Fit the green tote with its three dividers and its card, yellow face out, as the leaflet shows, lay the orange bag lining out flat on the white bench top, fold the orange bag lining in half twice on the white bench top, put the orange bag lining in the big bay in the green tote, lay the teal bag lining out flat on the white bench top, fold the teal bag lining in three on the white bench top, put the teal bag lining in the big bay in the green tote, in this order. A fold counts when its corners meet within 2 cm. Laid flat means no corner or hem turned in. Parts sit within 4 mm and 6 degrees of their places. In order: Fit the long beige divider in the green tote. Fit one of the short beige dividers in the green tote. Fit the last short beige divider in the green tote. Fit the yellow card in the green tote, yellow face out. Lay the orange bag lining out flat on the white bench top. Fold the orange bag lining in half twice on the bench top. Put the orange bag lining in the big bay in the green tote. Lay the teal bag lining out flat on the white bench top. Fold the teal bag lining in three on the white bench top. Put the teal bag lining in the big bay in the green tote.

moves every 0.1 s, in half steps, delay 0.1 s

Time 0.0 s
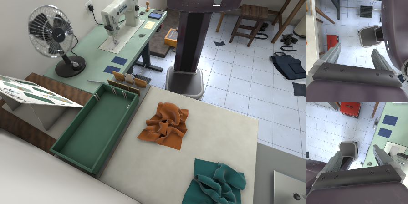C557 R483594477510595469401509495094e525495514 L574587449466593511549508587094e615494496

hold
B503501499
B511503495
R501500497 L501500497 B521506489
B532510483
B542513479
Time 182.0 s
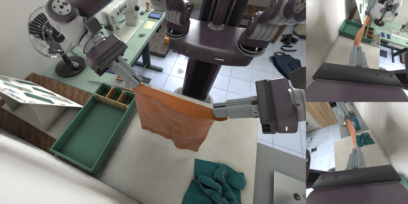C557 R486577314571553453445500417003e489545395 L532577294418553522526500597003e599546348

R507534520516502526500 L507534523492496472500
R514538538515500524500 L512538539494500474500
R518536550510496515500 L518534550496504483500
R522534557507492512500 L522534557495508488500
R523534559506490510500 L525536560497510490500
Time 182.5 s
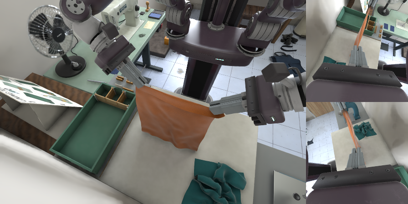C557 R489586322562567459445500416003e495536401 L535585303428566520526500596003e598538357

R525538560505490509500 L525538560499510493500
R523542562505490506500 L525540560499510493500
R524548563504492505500 L526546562499510496500
R523554564501492502500 L527554566500510497500
R523556564500492500500 L527558566502508499500
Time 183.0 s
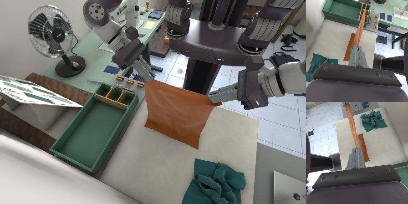C557 R496598338561572466452499412003e500530409 L541597318433570524534501594003e601533367

R524558563503492500500 L526558562502508499500
R525562560503492500500 L526560559500506500500
R522564557501494502500 L524562556500506500500
R521564553501494502500 L524564553
R521564550 L523564552501502502500
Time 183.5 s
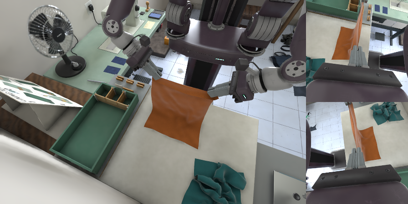C557 R502614353563572470457499410003e500530412 L547614334434570528539501592003e603533371

R520564549500496500500 L524564550501502502500
R519560547 L521560547
R513536531501498502500 L514538530502502499500
R505512512 L507512512
hold
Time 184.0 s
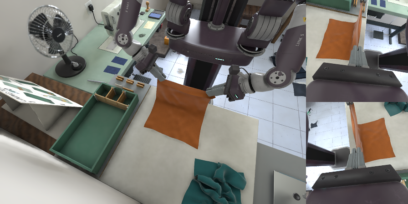C557 R506628364564572472460500409003e498533411 L551628344434569529540500592003e603536370

hold
hold
hold
R500498503
hold
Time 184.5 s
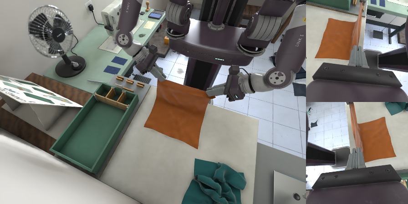C557 R506628363564572472460500408003e498533411 L551628344434569529540500591003e603536370

hold
R498498501
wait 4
R492508475 L490508472500502503500
R483518449500502500500 L479518444
R476528434500504500500 L475528430501504502500
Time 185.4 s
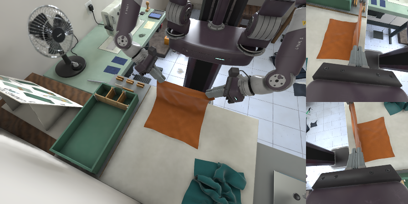C557 R504630358564572472459500409003e496536407 L549629338434568530541500591003e602539365

R476532437 L476532431
R479536441498504501500 L477536438500502503500
R482540447498504501500 L479542444
R483544455498504501500 L482546450498502501500
R485548460 L484550456
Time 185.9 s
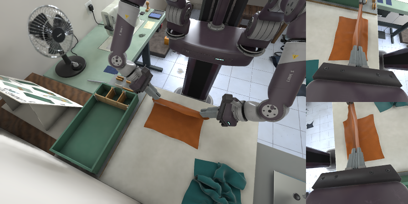C557 R498640343563572471457501410003e490547396 L543640322434567533544499590003e597553350

R489550468 L486550465498500501500
R492550475498502501500 L490550472
R493550480498504501500 L491548476498500501500
R495546481 L493546480
R495528488 L495530488
